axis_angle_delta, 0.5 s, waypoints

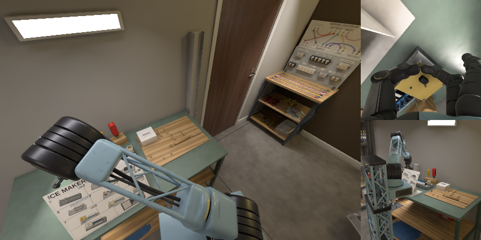R 511 686 92, 5 13 -99, 49 86 14, 1, tips 0 -14 158, 30 105 171, 0 10 161, -30 105 171. Base. Camera 20 184 929, 71 -17 -69, -24 -97 0

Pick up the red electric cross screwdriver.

position: 0.0 0.0 0.0; gripper: 1.3; thumb: 0.0 -0.5 0.0; index: 0.0 1.4 -0.9; middle: 0.0 0.7 -0.1; ring: 0.0 1.7 -1.1
base: 0.0 0.0 0.0
